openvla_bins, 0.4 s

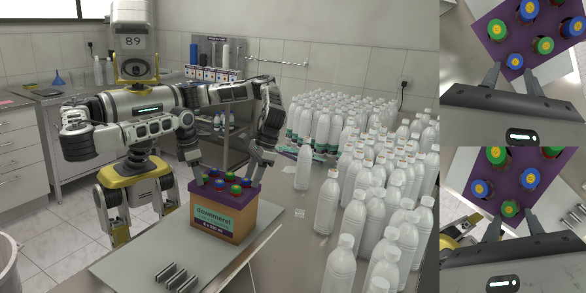R -69 99 1049, 20 88 43, 24 38 -89, 50. L 103 104 1046, -29 91 30, -24 -38 89, 50. Base. Camera 687, 3 -92 -38

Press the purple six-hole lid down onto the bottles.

132 141 135 128 128 128 116 124 142 132 128 128 128 117 128 128 128
